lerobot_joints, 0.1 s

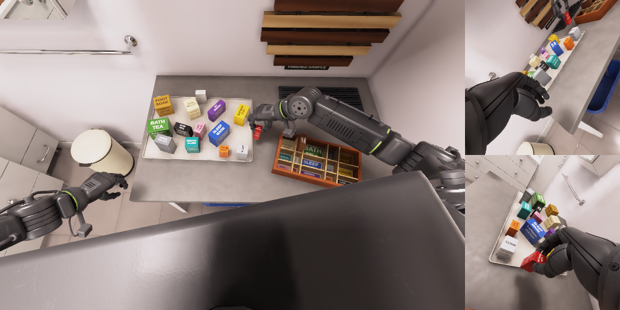R joints 20 49 -43 104 64 -49 -21, 452 -173 128, -1 4 -100, 59 81 3, 16, tips 12 24 104, 21 52 106, 6 54 105, -8 34 50, -18 33 45. L joints 4 88 -58 125 2 -12 57, 323 284 140, 8 -6 -99, -78 61 -10, 12, tips 13 -26 105, 20 -52 105, 6 -51 105, -9 -34 56, -18 -33 50. Torso joints 881. Base. Head -12 66. Camera 111 -11 728, 40 -8 -91, -20 -98 0
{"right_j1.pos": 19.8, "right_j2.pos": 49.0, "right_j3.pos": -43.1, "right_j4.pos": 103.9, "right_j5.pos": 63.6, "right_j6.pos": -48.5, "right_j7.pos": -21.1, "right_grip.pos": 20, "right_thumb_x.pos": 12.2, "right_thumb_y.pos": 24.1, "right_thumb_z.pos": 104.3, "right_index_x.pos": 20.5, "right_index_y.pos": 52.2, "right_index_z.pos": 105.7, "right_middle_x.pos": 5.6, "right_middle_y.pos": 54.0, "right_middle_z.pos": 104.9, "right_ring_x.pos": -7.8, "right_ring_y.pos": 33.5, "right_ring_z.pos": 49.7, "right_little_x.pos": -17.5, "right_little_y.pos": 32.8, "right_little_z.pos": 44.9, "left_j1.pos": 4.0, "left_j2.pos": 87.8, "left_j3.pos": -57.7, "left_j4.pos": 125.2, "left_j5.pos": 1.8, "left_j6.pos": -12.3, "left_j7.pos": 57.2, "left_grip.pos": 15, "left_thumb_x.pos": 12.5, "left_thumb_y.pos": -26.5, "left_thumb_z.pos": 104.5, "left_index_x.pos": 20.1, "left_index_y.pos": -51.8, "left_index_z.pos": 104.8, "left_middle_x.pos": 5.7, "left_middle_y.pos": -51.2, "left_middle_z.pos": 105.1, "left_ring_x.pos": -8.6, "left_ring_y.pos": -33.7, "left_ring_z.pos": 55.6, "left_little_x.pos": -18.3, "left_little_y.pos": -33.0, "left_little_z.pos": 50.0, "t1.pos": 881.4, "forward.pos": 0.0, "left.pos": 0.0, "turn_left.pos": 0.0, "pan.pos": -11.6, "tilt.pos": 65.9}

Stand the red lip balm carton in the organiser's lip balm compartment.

{"right_j1.pos": 8.0, "right_j2.pos": 63.9, "right_j3.pos": -38.6, "right_j4.pos": 109.1, "right_j5.pos": 85.0, "right_j6.pos": -39.5, "right_j7.pos": -38.9, "right_grip.pos": 2, "right_thumb_x.pos": 14.0, "right_thumb_y.pos": 36.0, "right_thumb_z.pos": 101.3, "right_index_x.pos": 19.0, "right_index_y.pos": 45.3, "right_index_z.pos": 103.4, "right_middle_x.pos": 5.2, "right_middle_y.pos": 49.2, "right_middle_z.pos": 103.1, "right_ring_x.pos": -7.8, "right_ring_y.pos": 33.6, "right_ring_z.pos": 49.0, "right_little_x.pos": -17.4, "right_little_y.pos": 32.8, "right_little_z.pos": 44.2, "left_j1.pos": 4.0, "left_j2.pos": 87.8, "left_j3.pos": -57.7, "left_j4.pos": 125.2, "left_j5.pos": 1.9, "left_j6.pos": -12.3, "left_j7.pos": 57.1, "left_grip.pos": 15, "left_thumb_x.pos": 12.6, "left_thumb_y.pos": -26.3, "left_thumb_z.pos": 104.1, "left_index_x.pos": 20.1, "left_index_y.pos": -51.8, "left_index_z.pos": 104.8, "left_middle_x.pos": 5.7, "left_middle_y.pos": -50.8, "left_middle_z.pos": 104.4, "left_ring_x.pos": -8.6, "left_ring_y.pos": -33.7, "left_ring_z.pos": 55.7, "left_little_x.pos": -18.1, "left_little_y.pos": -33.1, "left_little_z.pos": 50.1, "t1.pos": 881.4, "forward.pos": 0.0, "left.pos": -0.1, "turn_left.pos": 0.0, "pan.pos": -11.6, "tilt.pos": 65.9}
